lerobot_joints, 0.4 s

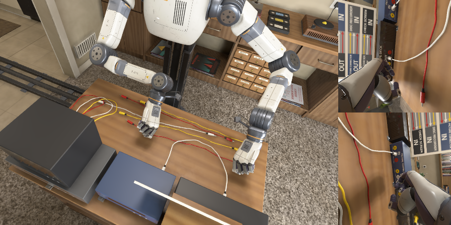R joints 45 5 -77 95 -1 -92 31, 511 54 872, 27 -46 -84, 83 55 -3, 10, tips 18 29 107, 18 65 108, 7 43 74, -10 40 66, -21 40 59. L joints -11 62 -3 103 39 -40 -23, 505 502 864, 28 50 -82, -83 55 6, 10, tips 17 -29 107, 18 -64 108, 6 -43 74, -10 -40 66, -21 -39 59. Torso joints 751. Camera 900 251 1572, -60 -15 -79, -36 93 10
{"right_j1.pos": 44.8, "right_j2.pos": 5.1, "right_j3.pos": -77.3, "right_j4.pos": 94.7, "right_j5.pos": -0.5, "right_j6.pos": -91.6, "right_j7.pos": 31.2, "right_grip.pos": 10, "right_thumb_x.pos": 17.6, "right_thumb_y.pos": 29.3, "right_thumb_z.pos": 106.6, "right_index_x.pos": 17.9, "right_index_y.pos": 64.7, "right_index_z.pos": 108.3, "right_middle_x.pos": 6.7, "right_middle_y.pos": 43.4, "right_middle_z.pos": 73.8, "right_ring_x.pos": -10.0, "right_ring_y.pos": 40.4, "right_ring_z.pos": 66.0, "right_little_x.pos": -21.4, "right_little_y.pos": 39.5, "right_little_z.pos": 59.3, "left_j1.pos": -10.9, "left_j2.pos": 61.6, "left_j3.pos": -2.8, "left_j4.pos": 102.6, "left_j5.pos": 39.0, "left_j6.pos": -39.8, "left_j7.pos": -23.3, "left_grip.pos": 10, "left_thumb_x.pos": 17.4, "left_thumb_y.pos": -29.3, "left_thumb_z.pos": 106.5, "left_index_x.pos": 17.7, "left_index_y.pos": -64.4, "left_index_z.pos": 107.7, "left_middle_x.pos": 6.1, "left_middle_y.pos": -43.3, "left_middle_z.pos": 74.1, "left_ring_x.pos": -9.7, "left_ring_y.pos": -40.2, "left_ring_z.pos": 66.3, "left_little_x.pos": -20.9, "left_little_y.pos": -39.2, "left_little_z.pos": 59.4, "t1.pos": 750.8}

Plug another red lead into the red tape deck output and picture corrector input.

{"right_j1.pos": 40.0, "right_j2.pos": 5.0, "right_j3.pos": -75.7, "right_j4.pos": 94.5, "right_j5.pos": -6.4, "right_j6.pos": -104.4, "right_j7.pos": 41.6, "right_grip.pos": 11, "right_thumb_x.pos": 17.7, "right_thumb_y.pos": 28.9, "right_thumb_z.pos": 106.7, "right_index_x.pos": 17.9, "right_index_y.pos": 64.8, "right_index_z.pos": 108.3, "right_middle_x.pos": 6.6, "right_middle_y.pos": 43.4, "right_middle_z.pos": 73.8, "right_ring_x.pos": -10.0, "right_ring_y.pos": 40.4, "right_ring_z.pos": 65.9, "right_little_x.pos": -21.2, "right_little_y.pos": 39.5, "right_little_z.pos": 59.3, "left_j1.pos": -14.1, "left_j2.pos": 49.3, "left_j3.pos": 5.6, "left_j4.pos": 106.9, "left_j5.pos": 18.9, "left_j6.pos": -52.6, "left_j7.pos": -7.4, "left_grip.pos": 10, "left_thumb_x.pos": 17.5, "left_thumb_y.pos": -29.1, "left_thumb_z.pos": 106.5, "left_index_x.pos": 17.0, "left_index_y.pos": -64.3, "left_index_z.pos": 107.5, "left_middle_x.pos": 6.0, "left_middle_y.pos": -43.3, "left_middle_z.pos": 74.2, "left_ring_x.pos": -9.7, "left_ring_y.pos": -40.2, "left_ring_z.pos": 66.3, "left_little_x.pos": -21.5, "left_little_y.pos": -39.3, "left_little_z.pos": 59.0, "t1.pos": 750.2}
